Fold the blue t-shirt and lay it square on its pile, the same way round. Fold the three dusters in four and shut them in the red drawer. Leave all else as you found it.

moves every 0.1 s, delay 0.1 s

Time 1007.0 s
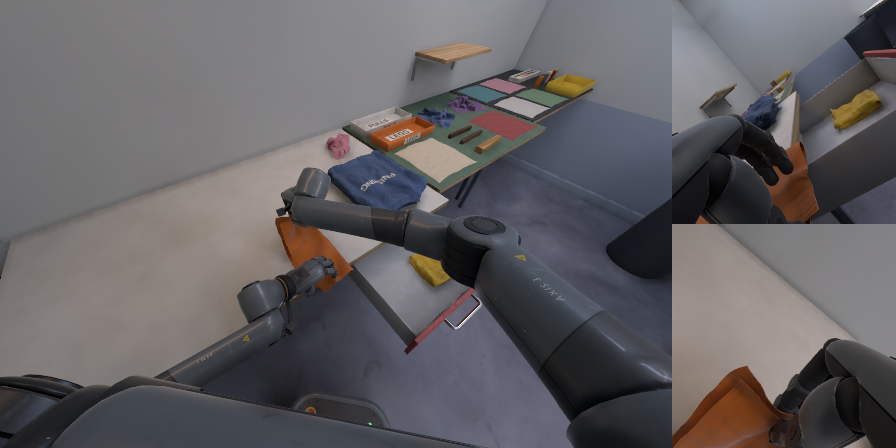C549 R466635374498600503443496582000t514537624i524549624m506550625r487547621e554574300 L492657328532590530434543438046t517485624i526422625m506422624r485422621e399609237 E509549

L501500501
hold
hold
L500503500502500498500
L500505501503500497500
L501504502
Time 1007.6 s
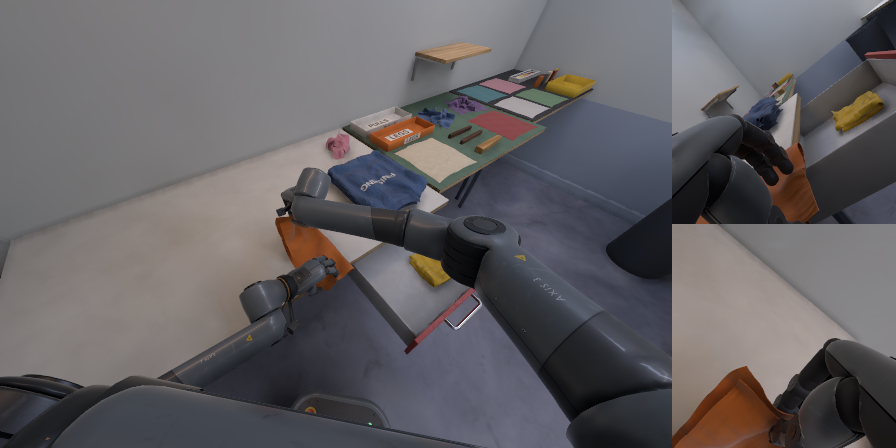C549 R466635374498600503442496582000t514537624i524549624m506550625r487547621e554574300 L493658328533589531435546439046t517485624i526422625m506422624r485422621e400610237 E509549

L504501503
L508499504
L510499505
L507499504
hold
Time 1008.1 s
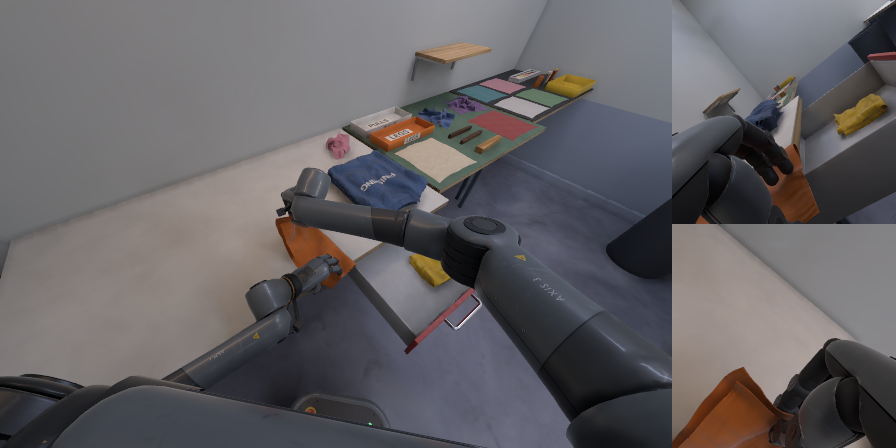C549 R466635374498600503443496582000t514537624i524549624m506550625r487547621e554574300 L496658331534588532435547440046t517485624i526422625m506422624r485422621e403612238 E509549

hold
hold
L501500501495502498500
L501501502490504497500
L501501504489505497500
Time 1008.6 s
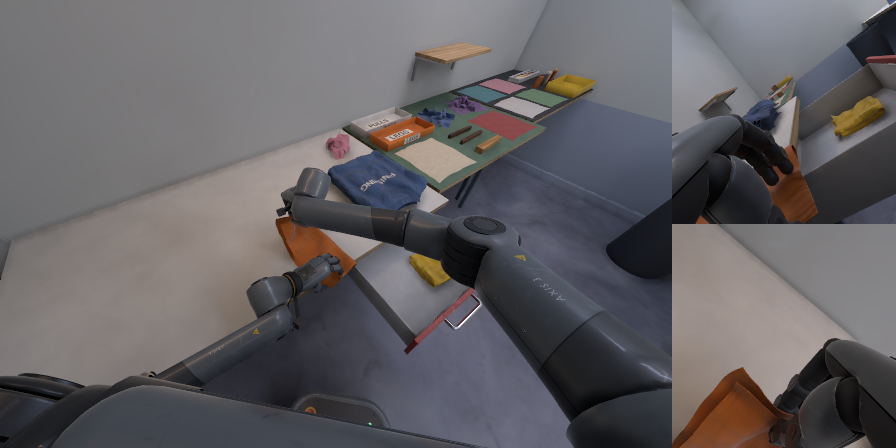C549 R466635374498600503442496582000t514537624i524549624m506550625r487547621e554574300 L497658331536589527435545439046t517485624i526422625m506422624r485422621e402612241 E509549

L500501503489505497500
L500500501493503498500
L500499500
hold
hold
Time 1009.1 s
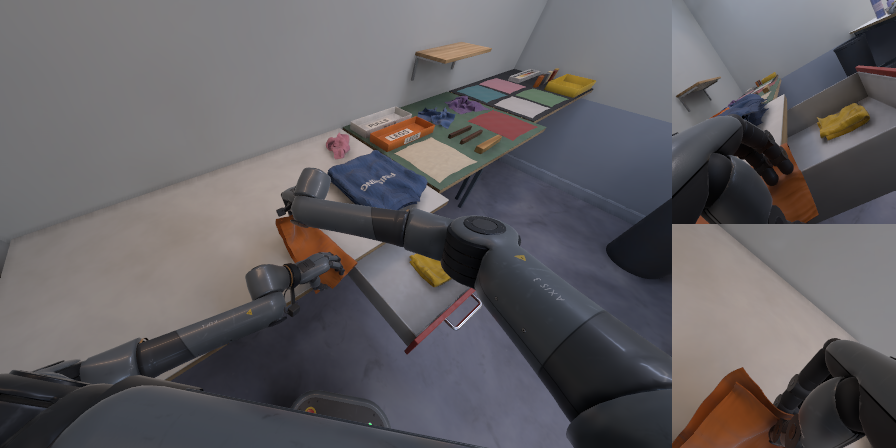C549 R466635374498600503443496582000t514537624i524549624m506550625r487547621e554574300 L497659331540591514433539437046t517485624i526422625m506422624r485422621e395604254 E509549

hold
L499501500499500501500t500498500i500502500m500502500r500502500
L498501500t500492499i500504500r500505500
L498500499501500499500t501481497i499509499m500504499
L498500498502500498500t502471493i499515497m500508499r500504500
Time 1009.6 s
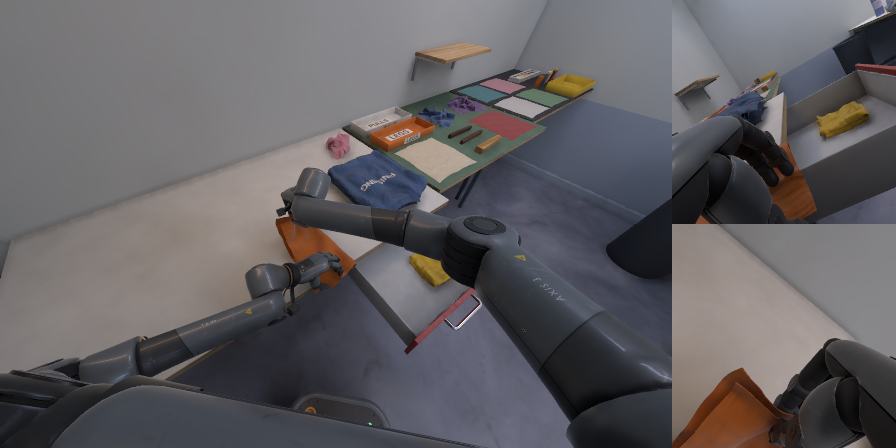C549 R466635374498600503442496582000t514537624i524549624m506550625r487547621e554574300 L496659331540591514433539437034t517476623i526427625m506424624r485426621e394604254 E509549

L498500497503500497500t503468489i499519495m500511498r500504500
L497500497503500497500t502480492m500510498r501506500
L497501498503500497500t500496499i500505499m500506499r501508500
L498501498503500497500t500502502i500503500m500502500
L498500498503500497500t499506503i500501500m500500501r500503500
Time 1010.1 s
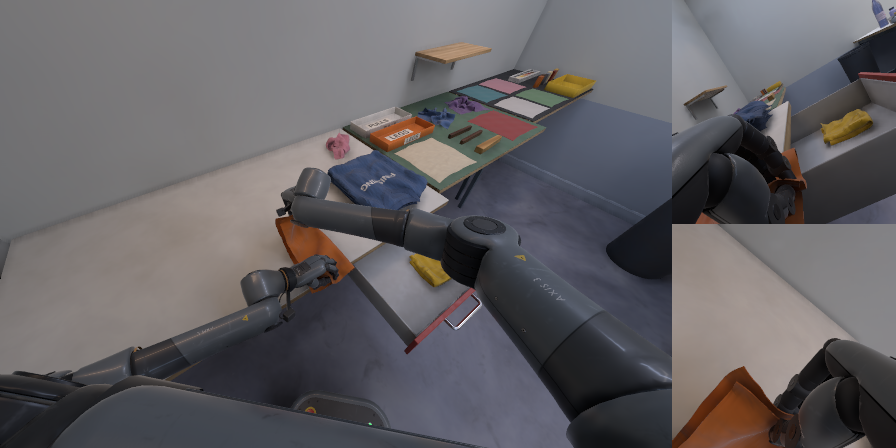C549 R466635374498600503442496582000t514537624i524549624m506550625r487547621e554574300 L495659330544588518435545439000t519453617i525439622m506436622r486434621e394604251 E509549

L497500498503500497500t499513505i500498502m500499502r500500499
L498501498503500497500t499516505i500495502m500498502r500499500
L498500498503500497500t499511504i500497502m500500501r500501500
L498499498503500497500t500502501m500499500r500505500
L498500498503500497500t500494499i500502500m500501500
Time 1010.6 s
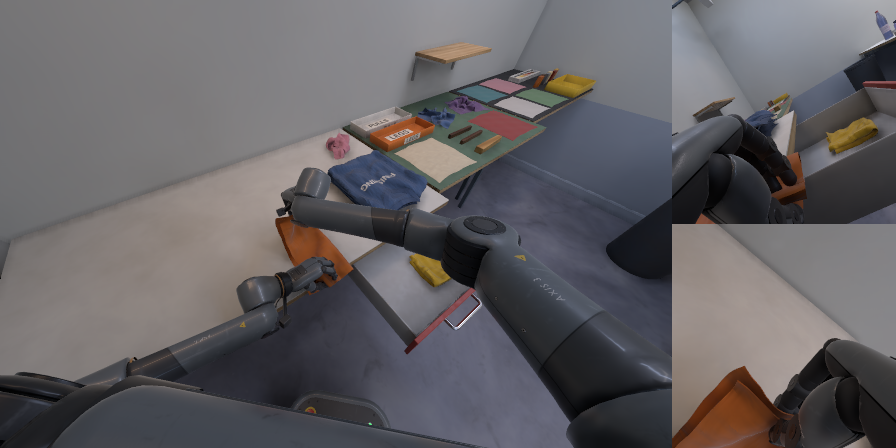C549 R466635374498600503442496582000t514537624i524549624m506550625r487547621e554574300 L494659329549584523438552442018t517470623i525435625m506435624r486435621e394605246 E509549

Lt500491498i500503499m500502500
Lt500495499i500502499m500501500
Lt500499500r500501500
Lt500502501i500499500r500502500
Lt500503501
hold
Lt500499500i500501500m500501500
L500499499499499502500t501487496i499507498m500504499
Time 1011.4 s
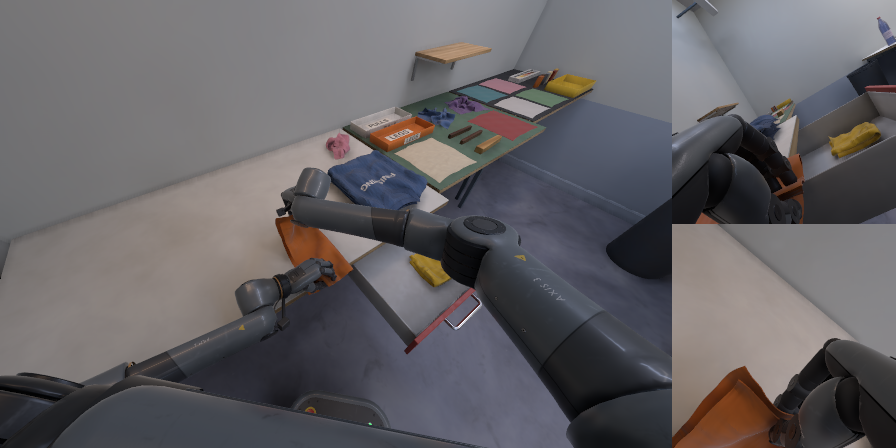C549 R466635374498600503442496582000t514537624i524549624m506550625r487547621e554574300 L494659329551582525439555443012t517465623i525437624m506436624r486440621e395605245 E509549

L500499499499499504500t503475489i499514495m500508497
L501499500499499504500t504470484i499517493m500510496r500501500
L501498500499498504500i499516494r500502500
L501498500499498505500t505477488
L500498500499498505500t505478488m500506498r500502500
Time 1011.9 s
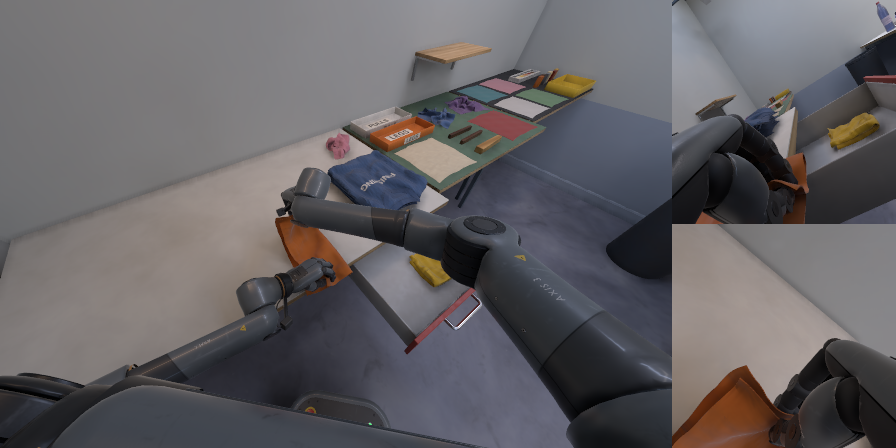C549 R466635374498600503442496582000t514537624i524549624m506550625r487547621e554574300 L494658329543587524436549440000t516453619i525442623m506442622r486442621e396607243 E509549

L500495500499499505500t505477487i499518493m500507498r500502500
L499494499499499505500m500508497r500502500
L499493499500498506500t505476486
L499493499500498505500i498519492m500508497r500502500
L499496499499499503500
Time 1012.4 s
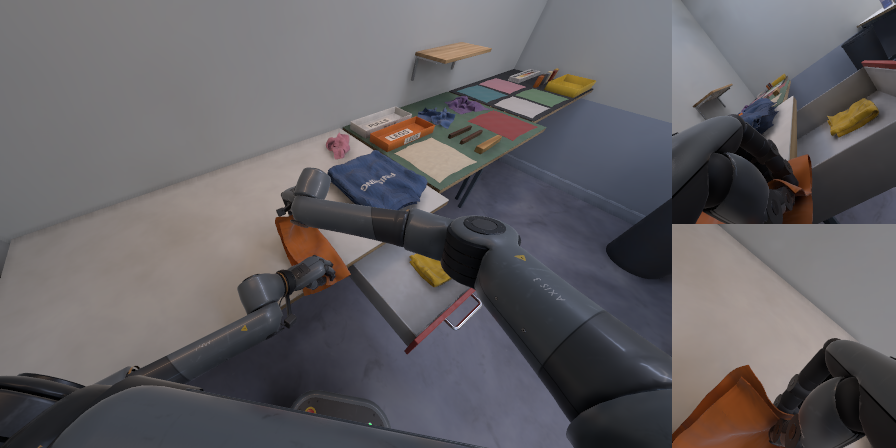C549 R466635374498600503442496582000t514537624i524549624m506550625r487547621e554574300 L493656329535590525434542438000t516453619i525442624m506443623r487444621e396607243 E509549

Lt505475486
hold
hold
Li498520491m500508496r500501500
L498497498t505474485
L494493496
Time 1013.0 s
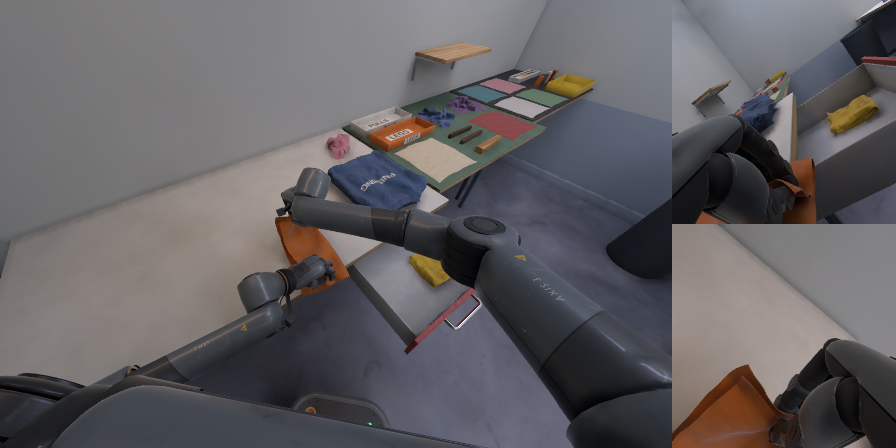C549 R466635374498600503442496582000t514537624i524549624m506550625r487547621e554574300 L493655329533591524434541437000t516453620i525442624m506443623r487446621e396607243 E509549

L490491494m500509496
L489492494
L489494495
L489496495
L490498495501500500500
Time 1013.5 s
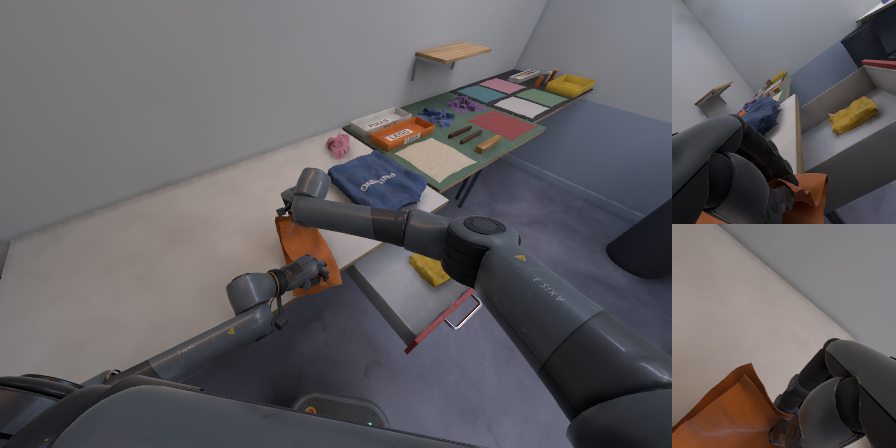C549 R466635374498600503442496582000t514537624i524549624m506550625r487547621e554574300 L488652326533591524434541437000t516452620i525442624m506443623r487446621e392602240 E509549

L489501495503499500500
L488502496504498500500
L487504497503497500500
L487506497503497499500
L486508497504497499500
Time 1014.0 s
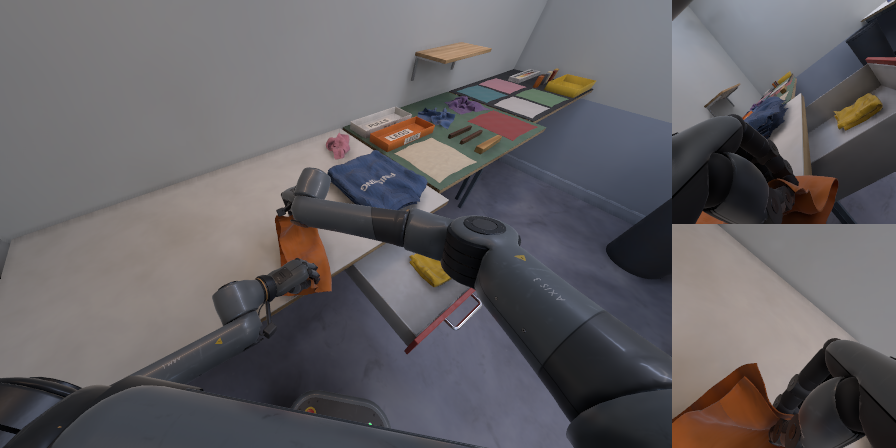C549 R466635374498600503442496582000t514537624i524549624m506550625r487547621e554574300 L481652324533590529435544437000t516452620i525442624m506443623r487446621e390600233 E509549

L489507498
L495504499501499500500
hold
hold
hold
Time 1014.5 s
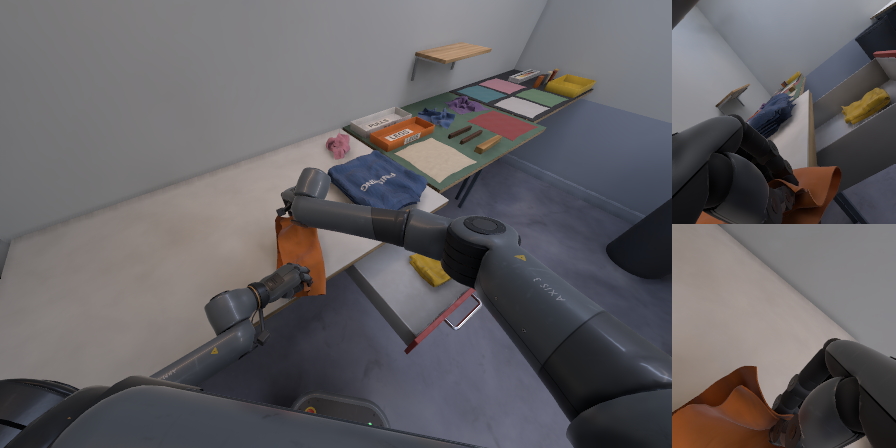C549 R466635374498600503443496582000t514537624i524549624m506550625r487547621e554574300 L477654323533588533438547437000t516452620i525442624m506443623r487446621e392600227 E509549

hold
hold
L501499500
hold
hold
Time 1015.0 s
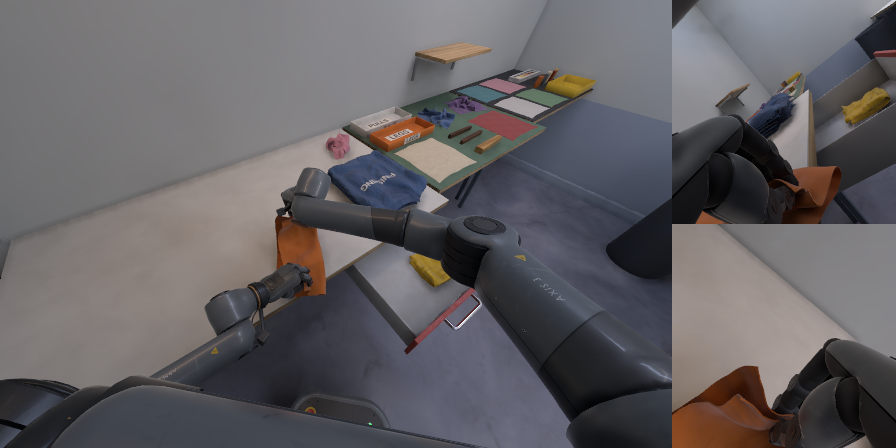C549 R466635374498600503442496582000t514537624i524549624m506550625r487547621e554574300 L477654323533588533438547437000t516452620i525442624m506443623r487446621e392601227 E509549

hold
hold
L502490500500500501500
L504480500499500502500
L505477500498500502500
L506478501497500502500
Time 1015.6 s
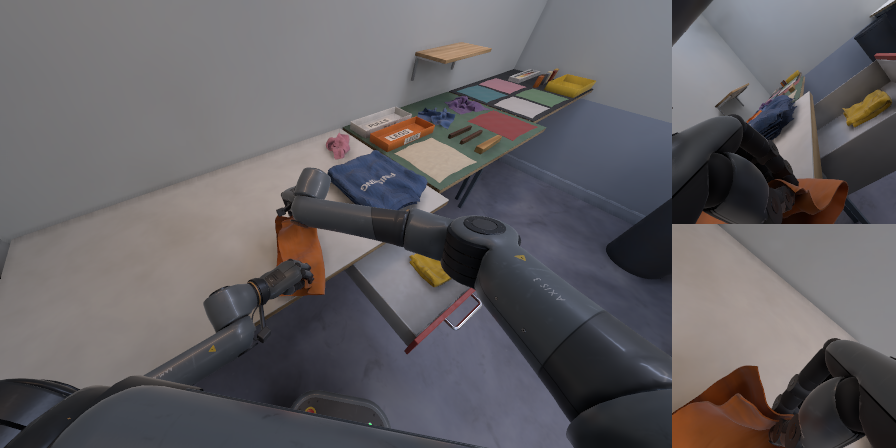C549 R466635374498600503442496582000t514537624i524549624m506550625r487547621e554574300 L478649323531589532437545437000t516452620i525442624m506443623r487446621e391600228 E509549

L507479502498500502500
L508481502498500502500
L510483503498501502500
L512483504
L514483506499502501500
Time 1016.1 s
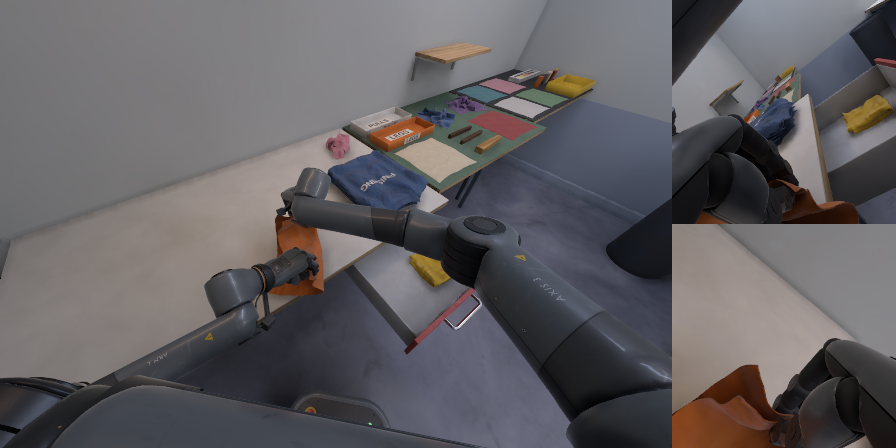C549 R466635374498600503443496582000t514537624i524549624m506550625r487547621e554574300 L483638325528592528435540435000t516452620i525442624m506443623r487446621e388598236 E509549

L516485506499502501500
L516487507499502501500
L516490506499501501500
L515492506499501501500
L514494506499502501500
